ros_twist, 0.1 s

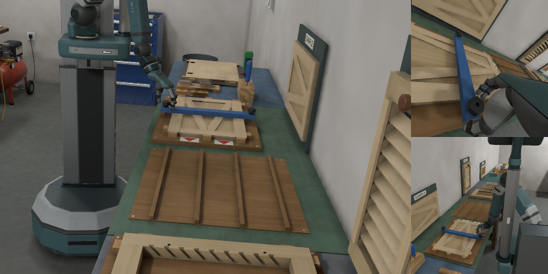R 355 360 55, -7 8 -99, 77 64 0, 60, tips 14 9 124, 24 83 126, 6 84 125. Base. Camera 2174 237 643, -92 15 -37, 13 99 8

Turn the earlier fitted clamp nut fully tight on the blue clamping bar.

twist: {linear: {x: -0.005, y: 0.000, z: 0.029}, angular: {x: 0.00, y: 0.00, z: 0.00}}
gripper: {position: 0.057}
thumb: {thumb_x: 0.000, thumb_y: 0.000, thumb_z: 0.000}
index: {index_x: 0.000, index_y: 0.000, index_z: 0.000}
middle: {middle_x: 0.000, middle_y: 0.000, middle_z: 0.000}
cmd_vel: {linear: {x: 0.000, y: 0.000}, angular: {z: 0.00}}
